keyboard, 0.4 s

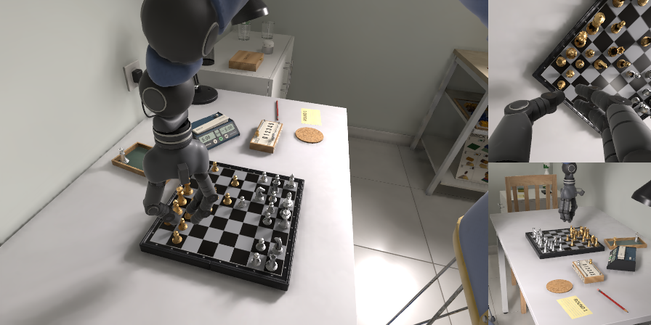R -104 434 381, 0 100 0, 90 0 43, 16, tips 0 -20 176, 15 19 178, -15 19 178. Camera 532, 2 62 79, 100 -4 0

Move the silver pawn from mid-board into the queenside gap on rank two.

> d42 r6 w32 q27
